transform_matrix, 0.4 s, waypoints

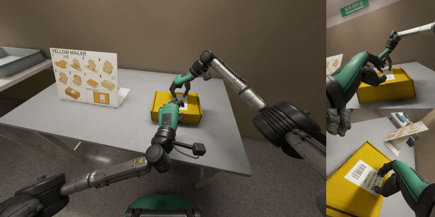R 618 -90 876, 1 -1 -100, 9 100 -1, 36, tips 15 21 124, 24 72 125, 6 73 126, -10 40 66, -21 39 60. L 452 -73 933, 68 -45 -58, -70 -15 -70, 22, tips 15 -28 125, 24 -65 125, 7 -66 126, -10 -40 66, -22 -39 59. Base. Head 0 38. Camera 152 1 1265, 68 0 -73, 0 -100 0
right matrix: -0.996 0.085 0.006 0.618 0.085 0.996 -0.008 -0.090 -0.007 -0.008 -1.000 0.876; gripper: 0.036; thumb: 0.015 0.021 0.124; index: 0.024 0.072 0.125; middle: 0.006 0.073 0.126; ring: -0.010 0.040 0.066; little: -0.021 0.039 0.060
left matrix: -0.226 -0.697 0.681 0.452 -0.882 -0.151 -0.447 -0.073 0.414 -0.701 -0.580 0.933; gripper: 0.022; thumb: 0.015 -0.028 0.125; index: 0.024 -0.065 0.125; middle: 0.007 -0.066 0.126; ring: -0.010 -0.040 0.066; little: -0.022 -0.039 0.059
base: 0.000 0.000 0.000
head: 0.001 0.664

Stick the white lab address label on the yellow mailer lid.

right matrix: -0.996 0.087 -0.006 0.582 0.087 0.996 -0.022 -0.089 0.004 -0.022 -1.000 0.888; ring: -0.010 0.040 0.065; little: -0.021 0.040 0.059
left matrix: -0.226 -0.698 0.680 0.454 -0.882 -0.150 -0.447 -0.073 0.414 -0.700 -0.581 0.932; thumb: 0.015 -0.028 0.124; middle: 0.007 -0.065 0.126; little: -0.021 -0.039 0.059
